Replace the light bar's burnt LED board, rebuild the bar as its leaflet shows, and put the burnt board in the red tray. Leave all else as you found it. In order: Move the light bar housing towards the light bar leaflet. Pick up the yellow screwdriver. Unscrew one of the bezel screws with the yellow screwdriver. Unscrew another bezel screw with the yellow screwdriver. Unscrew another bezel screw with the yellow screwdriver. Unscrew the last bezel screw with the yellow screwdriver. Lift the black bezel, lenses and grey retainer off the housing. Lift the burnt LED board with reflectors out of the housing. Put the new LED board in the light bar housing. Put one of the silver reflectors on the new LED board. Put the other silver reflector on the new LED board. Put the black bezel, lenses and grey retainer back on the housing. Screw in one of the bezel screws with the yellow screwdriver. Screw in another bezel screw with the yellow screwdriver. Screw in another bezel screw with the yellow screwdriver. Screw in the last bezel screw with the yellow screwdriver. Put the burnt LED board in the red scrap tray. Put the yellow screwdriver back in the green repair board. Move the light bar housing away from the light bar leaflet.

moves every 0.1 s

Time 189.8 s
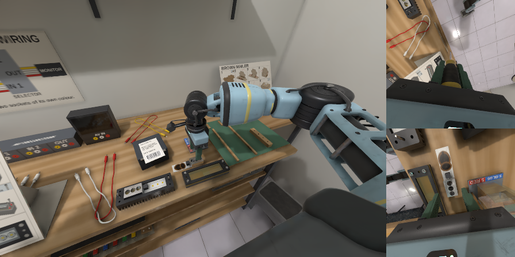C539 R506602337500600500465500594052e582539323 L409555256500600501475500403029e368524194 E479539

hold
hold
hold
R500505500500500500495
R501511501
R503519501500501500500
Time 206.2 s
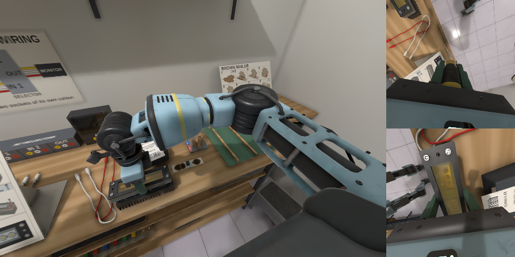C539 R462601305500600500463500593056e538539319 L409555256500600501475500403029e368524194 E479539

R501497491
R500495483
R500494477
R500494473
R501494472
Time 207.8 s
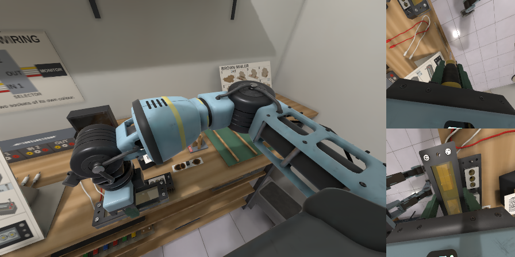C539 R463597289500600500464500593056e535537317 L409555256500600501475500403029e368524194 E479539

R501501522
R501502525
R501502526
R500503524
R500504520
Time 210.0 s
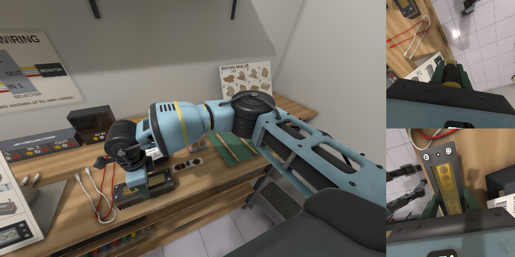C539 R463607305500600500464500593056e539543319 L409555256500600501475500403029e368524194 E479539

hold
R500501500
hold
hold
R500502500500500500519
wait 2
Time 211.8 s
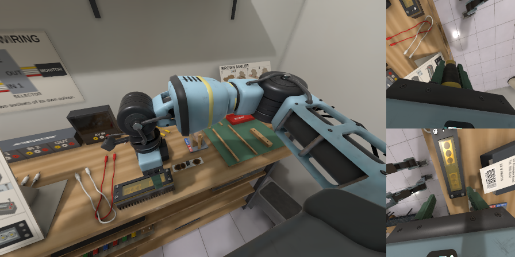C539 R478589306500600500464500593075e555533322 L412554259500600500483500402029e369522198 E479539

R556488505e556493503 L527501526500490500500
R556488504e556492498 L532503530500490500500e512479537
R555488504 L535506532500490500500e515479540
R556487505 L537509535501490500500e518483544
R557489505 L537514535501490499500e520489544
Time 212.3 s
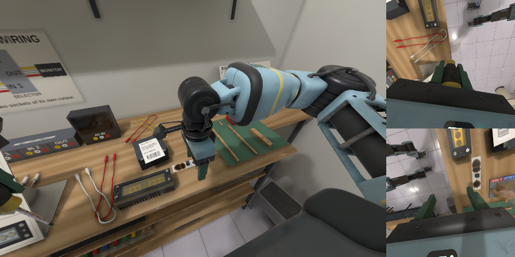C539 R508582309499600500464500593075e585530321 L429557275499600499502499400029e376512219 E479539

R556488504 L536516535501490499500e522491542
R555488504 L532517532501490500500e522494539
R554488504 L529517528500490500500e521497535
R553488504 L523515521500490499500e517499526
R552489504 L515512515500490499500
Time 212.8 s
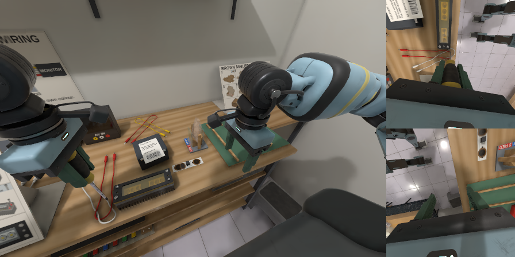C539 R538576311500600500464500593075e615532307 L446566290500600499520499402029e388509239 E479539

R543490503 L508507509501492500500
R529494502
R515497502
R506498501
hold
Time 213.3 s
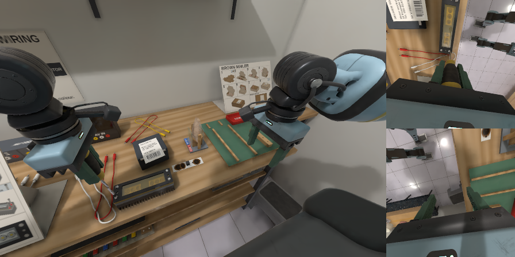C539 R552572312500600499464500593075e627534298 L448568293500600500527500404029e390509242 E479539

hold
hold
L498502501
L496505502
L497508502
L499509501
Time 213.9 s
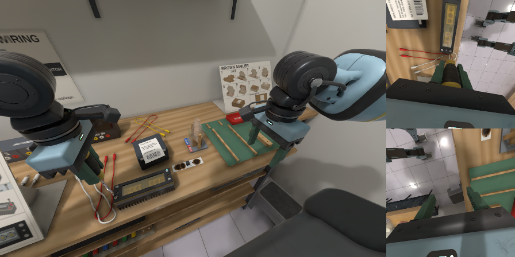C539 R552572312500600499464501593075e627534298 L447570293500600500527500404029e389510242 E479539

L500506500
hold
hold
L499503500500519500500
L499503499500539500500
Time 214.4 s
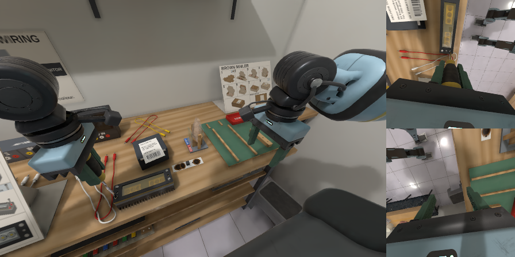C539 R552572312500600499464501593075e626534298 L447571293500600500517500401029e389511242 E479539

L499503499500551500500e496510502
L499503499500556500500
L499502499500558500500
L499502499500559501500e496511502
L498502499500559501500
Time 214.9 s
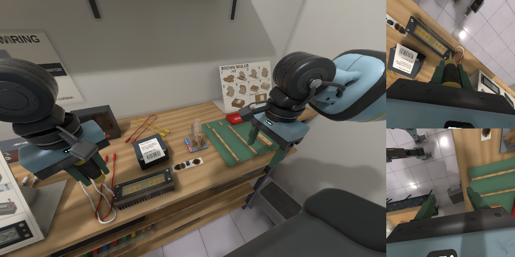C539 R552572312500600499464501593075e627534298 L446571293500600500424500434029e386517243 E479539

L498502499500558501500
L498502500500559500500e498509502
L497502500500559501500
L498502500500558501500
L498502501500559501500e499509503
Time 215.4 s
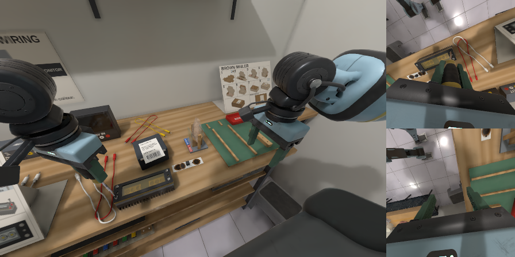C539 R552573312500600499464501593075e626534298 L446571293501600500407500536029e385523244 E479539

L498502501500559501500
L498502501500558501500
L498502501501558501500e500509503
L499502502501558501500
L499502502501559501500e501508504
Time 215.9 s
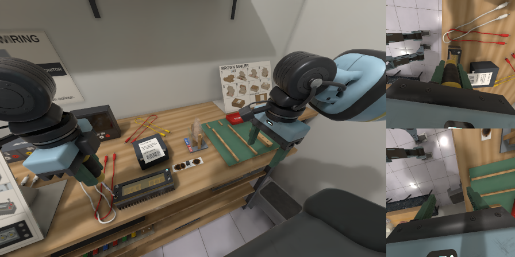C539 R552572312500600499464501593075e627534298 L446571293501600500489500599029e385527246 E479539

L499502502501559501500
L500502502501559501500e501506503
L500502501501559501500
L500502501501559501500
L500502501501558500500e501508503
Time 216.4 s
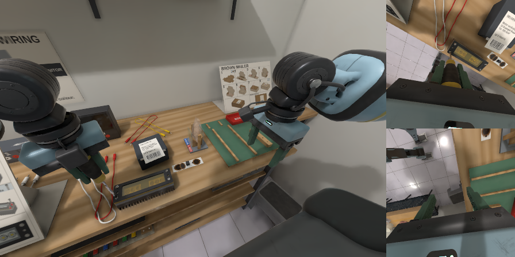C539 R552573312500600499464501593075e626534298 L446572294500600500584500555029e385532248 E479539

L500502501501558500500
L501503500501555501500
L501503500501539501500e500503501
L500502500500519500500
L499498501500494500500
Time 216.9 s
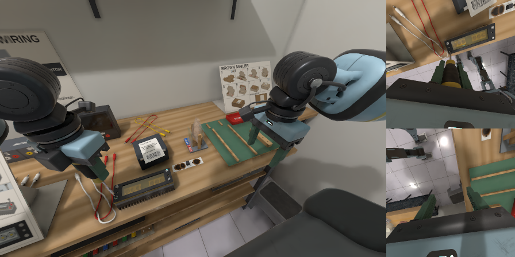C539 R552572312500600499464501593075e626534298 L446571294500600500598500479029e385534249 E479539

L499494501500472500500
L499493500500455500500
L499497499500446501500e499491497
L499499500499442500500
L499500500500440500500e499491497
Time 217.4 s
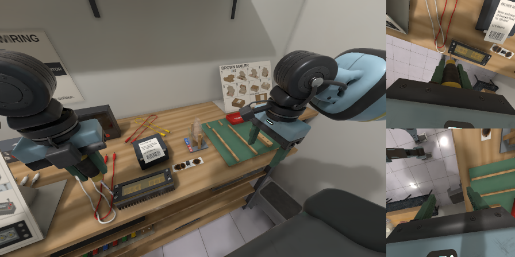C539 R552572312500600499464501593075e627534298 L446569294500600500582500557029e386530248 E479539

L499500500500440500500
L499500499500441500500e499489495
R500501500 L499500499499441500500
L500499498500441500500
L500500499500441500500e500490496
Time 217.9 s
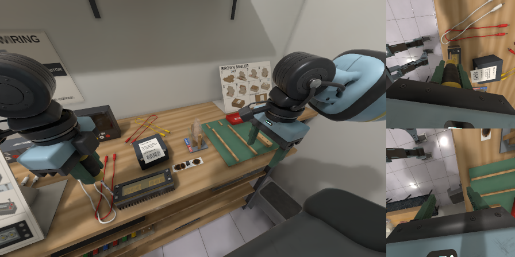C539 R552573312500600499464501593075e627534298 L445570294500600500496500600029e385526246 E479539

L500500499500440500500
L501499499500440499500
L501499499500441499500e501491497
L500500499499441500500
L501500499499441500500e502489497
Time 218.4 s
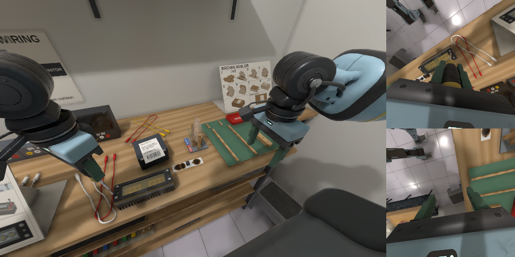C539 R552572312500600499464500593075e627534298 L446570293500600500405500530029e386521244 E479539

L502500499500441500500
L502499500500440500500e503488497
L501500500500440499500
L501500501500441500500
L501500501500441500500e505487498
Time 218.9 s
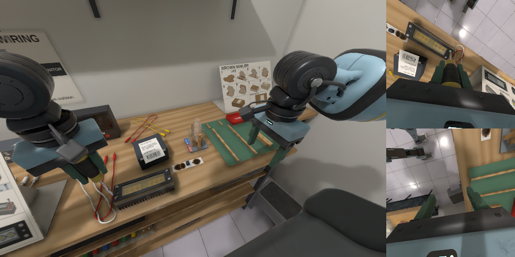C539 R552572312500600499464501593075e627534298 L446570293500600500431500427029e387515243 E479539

L502499501500443500500
L501500500500456500500
L500502500500471500500
L500504500500485500500
L500506500
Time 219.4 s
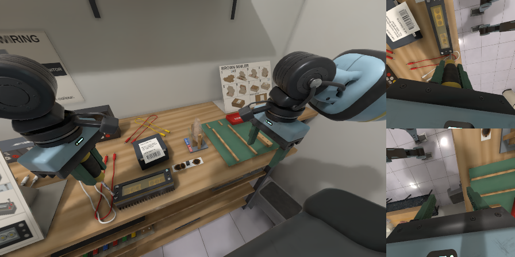C539 R552572312500600499464501593075e627534298 L447571293500600500495500400029e389511242 E479539

L500505500
L500502500500500500500
L500502500
hold
L500502500500503500500e500498499
L499502500500519500500e499502500
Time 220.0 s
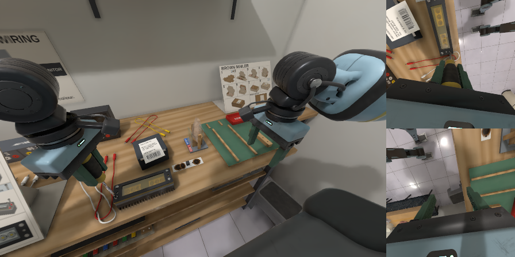C539 R552572312500600499464501593075e627534298 L447571293500600500494500400029e389511242 E479539

L499502499500536500500
L499502499500547500500
L499502499500553500500e497509502
L499502499500556500500
L499502500500556500500
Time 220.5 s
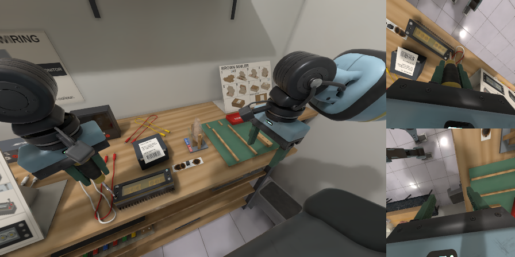C539 R552572312500600499464501593075e627534298 L446571293500600500421500439029e387516243 E479539

L498502500500555501500
L498502500500555500500e498509502
L498502500500555500500
L498502501500556501500
L498502501500556501500e499508503
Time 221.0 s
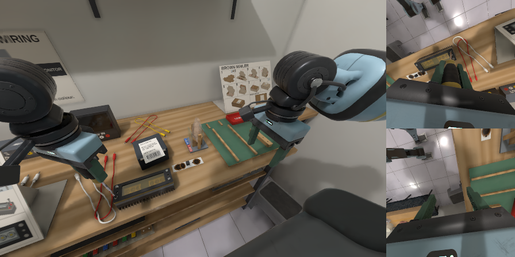C539 R552572312500600499464501593075e626534298 L446571293500600500406500535029e385522244 E479539

L498502501500556501500
L498502501501555501500
L498502501501555501500e500509503
L499502502500555501500
L499502502500555501500
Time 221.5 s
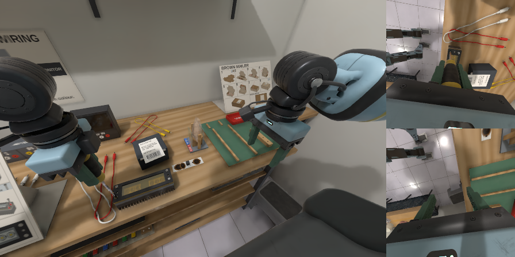C539 R552572312500600499464501593075e626534298 L446571293500600500482500598029e385526246 E479539

L499502502501555500500e499508502
L499502501501555500500
L500502501501555500500e500506502
L501502501501555501500
L501502501501555501500
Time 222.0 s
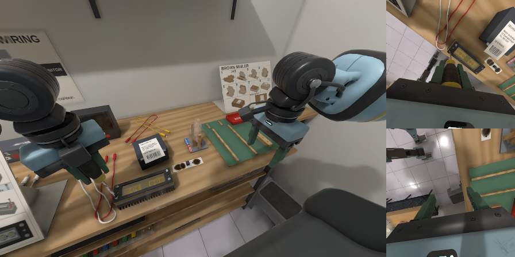C539 R552573312500600499464501593075e626534298 L446572294500600500575500566029e385530247 E479539

L500502501501555500500e500508502
L500502501500555500500
L501503500500552500500
L501502500501537500500e500504501
L500502500500517500500
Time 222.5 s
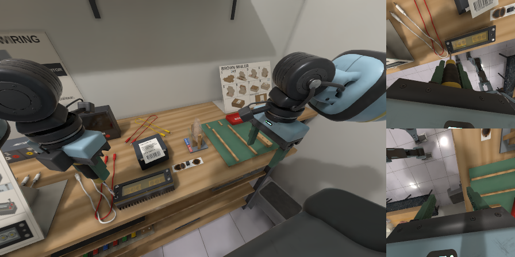C539 R552573312500600499464501593075e627534298 L446571294500600500598500481029e386533249 E479539

L499498500500492500500
L499494500500472500500
L499493500500455500500e499491497
L499497500500445500500e500489497
L499499500500441500500
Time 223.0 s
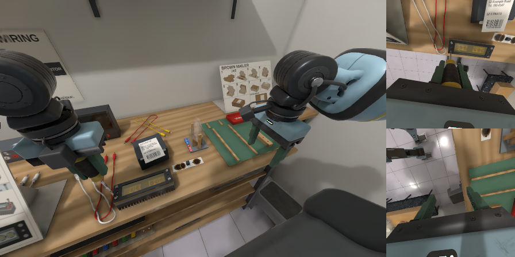C539 R552572312500600499464501593075e627534298 L446569294500600500593500537029e386530247 E479539

L499499500500441500500e500492497
L499500500499441500500
L499500499499441500500e500489496
L499500499500441500500
L500499499500441500500
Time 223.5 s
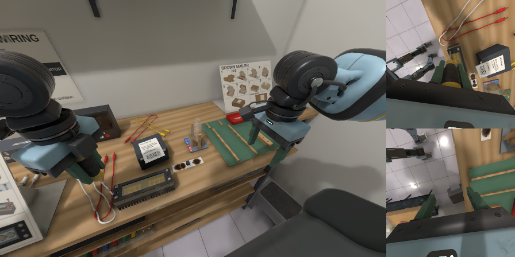C539 R552572312500600499464501593075e627534298 L445569294500600500508500600029e385525246 E479539

L500500499500441500500e500492497
L500500499500441500500
L500500499500441499500e501489496
L501500499499440499500
L501499499499441500500
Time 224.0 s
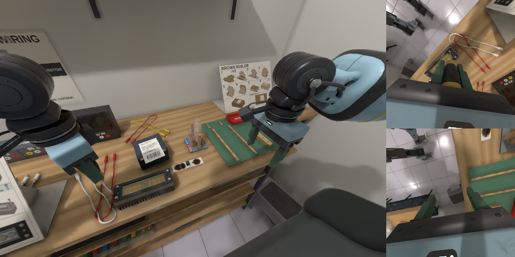C539 R552572312500600499464501593075e627534298 L446570293500600500414500551029e386521244 E479539

L501500499500441500500e503488497
L502500500500441500500
L502499499500440500500
L501499500500440500500e503488497
L501500500500441500500
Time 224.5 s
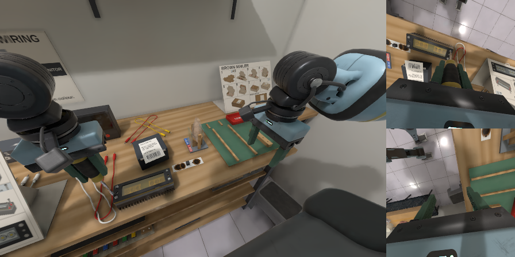C539 R552572312500600499464501593075e627534298 L446570293500600500416500445029e387515243 E479539

L502500501500441499500e505487497
L501501501500444499500
L500500501500455500500
L500501500500470500500
L500504500500485500500
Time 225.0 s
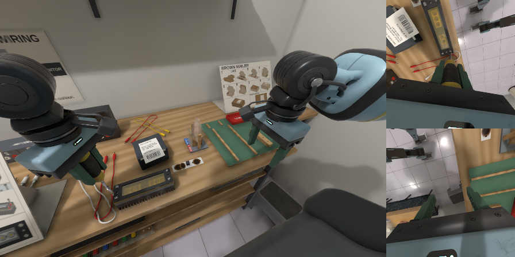C539 R552572312500600499464501593075e627534298 L447570293500600500489500401029e389510241 E479539

L500506500
hold
L500502500
L500502500
hold
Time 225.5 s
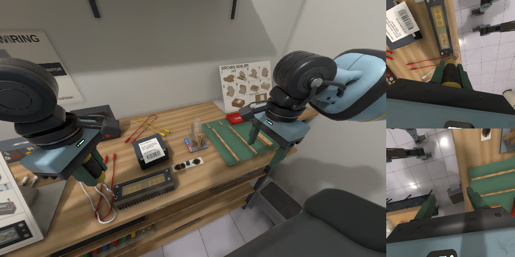C539 R552572312500600499464501593075e626534298 L447571293500600500494500400029e389510242 E479539

L500502500500504500500
L500502500500520500500e499501500
L499502500500538500500
L499502499500551500500
L499502499500557500500e495514503
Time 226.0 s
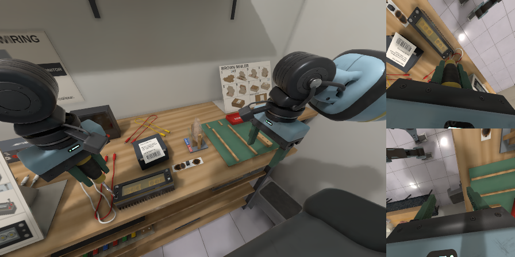C539 R552572312500600499464501593075e626534298 L446572293500600500439500421029e388513242 E479539

L498502499500560500500
L498502500500560500500e497510502
L498502500500560501500
L498502500500560501500
L498502501500560501500e498512504
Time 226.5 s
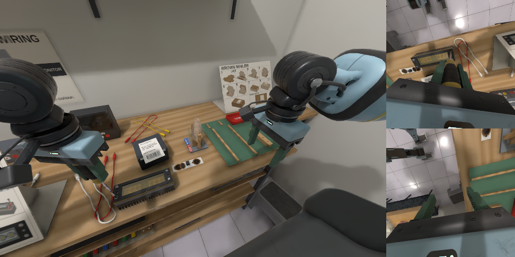C539 R552572312500600499464501593075e626534298 L446571293500600500402500520029e386519244 E479539

L498502501500561500500
L498502501501560500500e498510502
L498502501501560501500
L499502501501560501500e500507503
L499502502501560501500
